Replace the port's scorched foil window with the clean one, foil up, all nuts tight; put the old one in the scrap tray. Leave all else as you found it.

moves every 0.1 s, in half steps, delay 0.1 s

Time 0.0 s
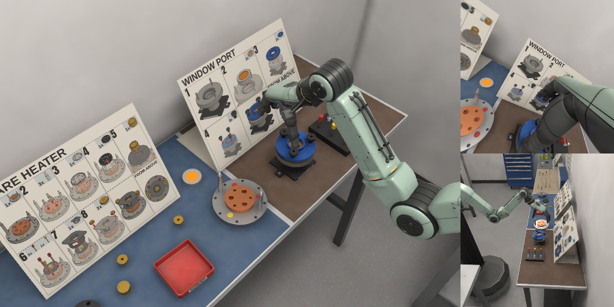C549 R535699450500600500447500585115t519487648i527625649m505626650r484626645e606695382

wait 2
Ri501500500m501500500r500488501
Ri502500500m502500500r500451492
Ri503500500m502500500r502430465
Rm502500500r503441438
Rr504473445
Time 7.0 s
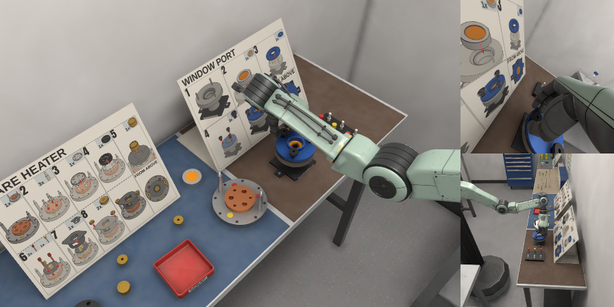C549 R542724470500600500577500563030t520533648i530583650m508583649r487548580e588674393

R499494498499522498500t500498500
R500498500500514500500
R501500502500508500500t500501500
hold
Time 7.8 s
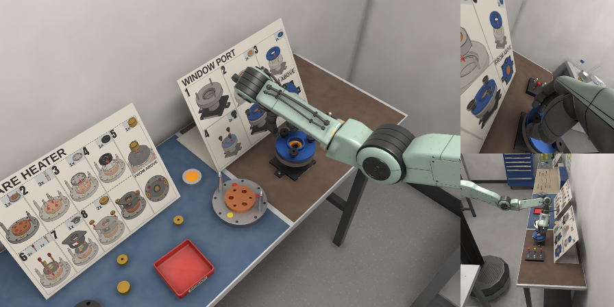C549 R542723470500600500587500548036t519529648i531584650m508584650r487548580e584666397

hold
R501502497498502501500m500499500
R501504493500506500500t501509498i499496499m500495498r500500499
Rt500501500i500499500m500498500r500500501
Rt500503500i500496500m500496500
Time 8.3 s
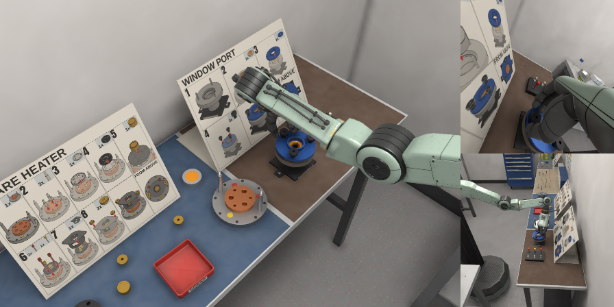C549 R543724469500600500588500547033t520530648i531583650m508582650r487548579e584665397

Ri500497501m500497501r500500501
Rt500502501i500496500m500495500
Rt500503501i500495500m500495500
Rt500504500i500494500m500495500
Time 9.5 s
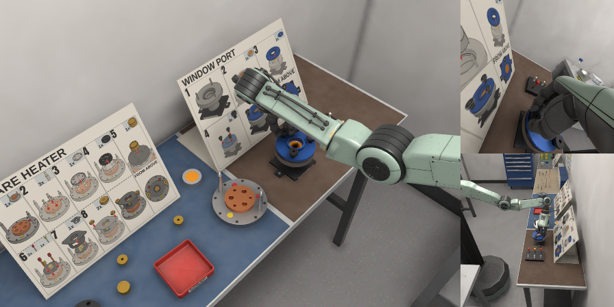C549 R542724469500600500588500547015t520538648i531571650m508573650r487548577e584666396

R502500499501450502500t504541481i497481492m499480490r500500497
R502500499501448502500t503544479i496479491m500478489r500500497
R503500501502452499500r500501497
R501500502502458499500t499542479r500501497
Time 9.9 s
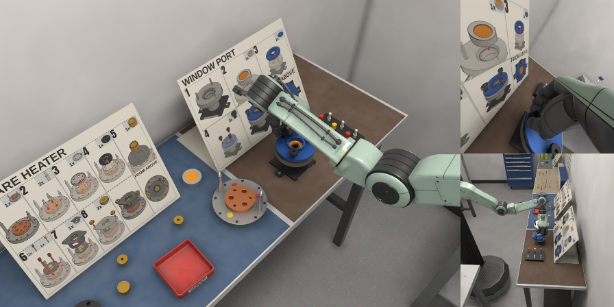C549 R543724469500600499567500574012t525540648i532570649m507572649r487548573e591679390

R498500501500464500500t496543478r500501497
R497500499501466502500
R497500499501466502500t493544479m495480490r500501498
R497500499500466500500
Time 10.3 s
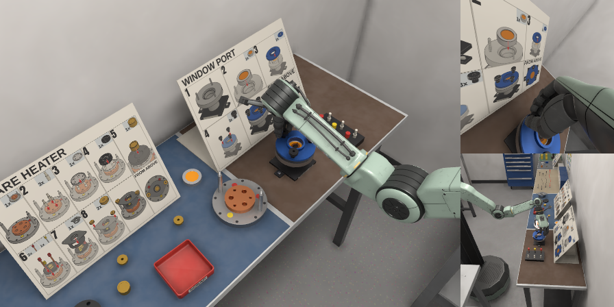C549 R543724469500600500543500590012t530539648i530570649m512571649r487550570e598687386

R497500499500468500500
R499500498500468500500t489542479r499501499
R500500500501466502500
R500500500498468501500t487539480i497481492m498479490
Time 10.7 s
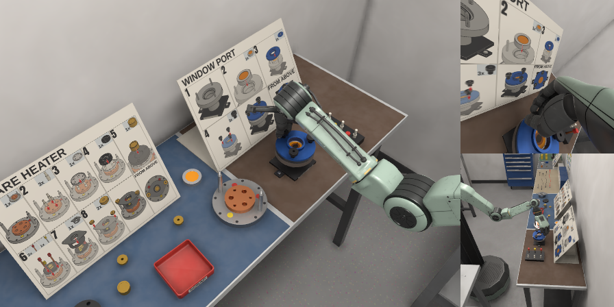C549 R543724469501600500520499598009t532542648i531569649m509571649r487551568e602692384

R507500497498480501500t487536481i498486494m497476488
R514500496500492500500t497532483i497487495m497474488
R516500493i496482492
R517500495t497528485
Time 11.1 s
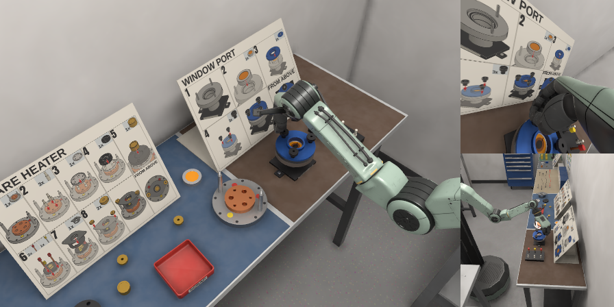C549 R540724470499600501503499600000t529555643i530566649m509571650r486551568e605694384

R503496497500500500500t496525487
Ri496480491m502479489
Ri495479491
R501498493t495526486m501479489
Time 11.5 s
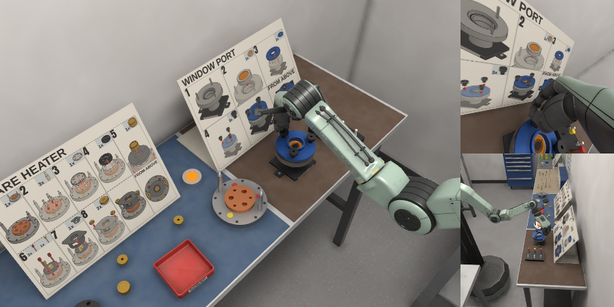C549 R541723471499600501503499600000t531556644i531568649m506568650r486551568e605693384

Rt495527485i496478491
R504500489
Rt497525486
Rt497524485i494479491
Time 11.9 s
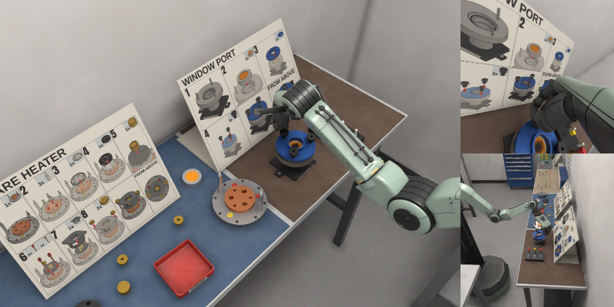C549 R540723471499600502502498600000t528558644i533568650m504567649r486551568e605693384

R506500489t496522486i493480491
R510502487497506499500t494511493i495488495m503488493r501499502
R516504486497510497500t491487501i500505499m504504498r501497507
R518504486497510497500t490469504i501516501m502514500r500499509
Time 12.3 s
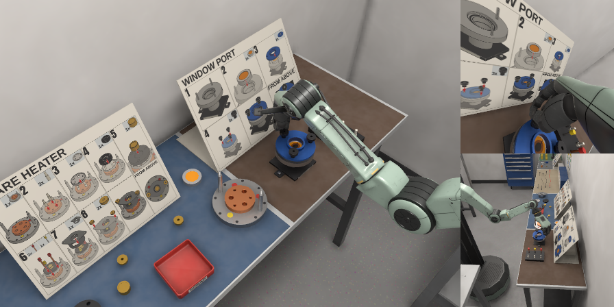C549 R540723471499600502503498600000t529558643i531569650m504567649r486551568e605693384

R516504486497510497500t488465505i501517501m501516500r500500508
R514504492497510499500t486461507i500512501m502514501r500500506
R510508498499510498500t487472504i499504500m502506501
R502502504500508500500t498496502i499500500m501500501
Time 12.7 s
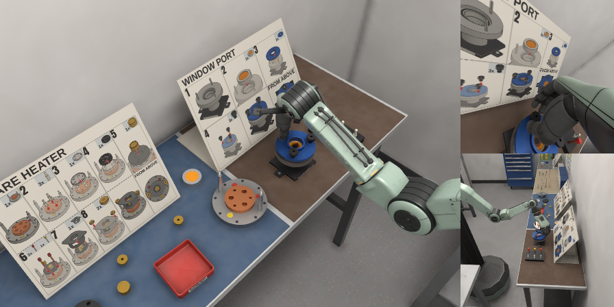C549 R542723469500600500509500600031t522533646i532585651m506582649r486550577e605693383

R499502503500506500500t502507500
R500500500500506500500t504510500i500498500
R499498498500508500500t502506500
R500498500500508500500t501503500i500499499
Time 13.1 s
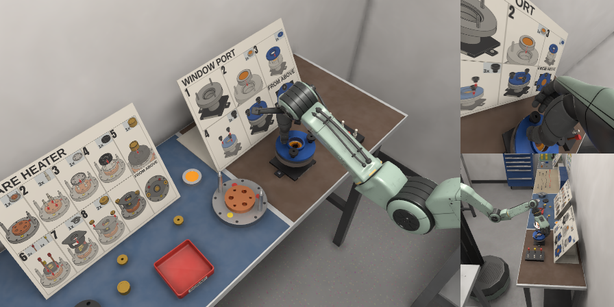C549 R543724469500600500515500599041t518525648i531586651m508584650r487549580e604693384

R500500500500506500500
R500502500500506500500t501502500i500499499
R499500498499508498500
R499498498499508498500
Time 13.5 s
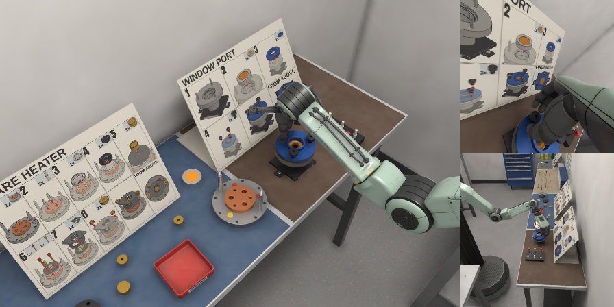C549 R543724469500600500520500598037t519528648i531584650m508584650r487549580e603692384

R500500500500510500500
R500500500500534500500
R500500500500560500500
R498498501500570500500
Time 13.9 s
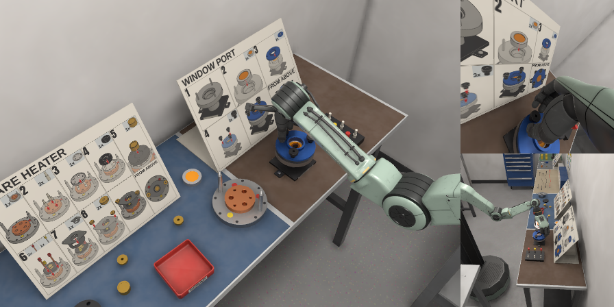C549 R543724469500600500529500596036t520529648i531584650m508584650r487549580e600689385

R498500501500570500500
R498498501500562500500
R500498500499552498500
R502498499499546498500
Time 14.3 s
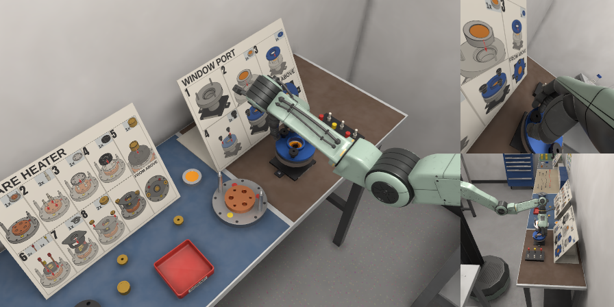C549 R542724469499600500576500565036t520529648i531584650m508584650r487549580e589676392

R502498499500530500500
hold
hold
Rm500498499
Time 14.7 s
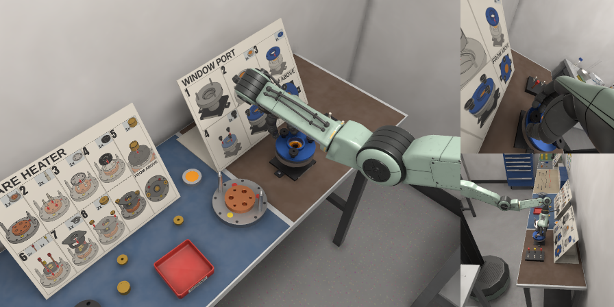C549 R543724469500600501589500546036t520529648i531584650m508584650r487549580e584666396

Rt500502500
Rt501515497i499493499m500492498r500500498
Rt500502500i500498500m500499500r500499500
Rt501510498i499495499m500496499r500500499
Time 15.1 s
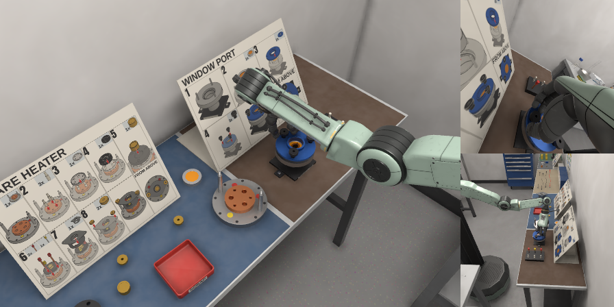C549 R543724469500600500589500546029t520533648i531582650m508581649r487549579e584666396

Rt499495501i500502501m500503501r500500501
Ri500501501m500501501
Ri501498501m500498501
R501500502i500495500m500496500
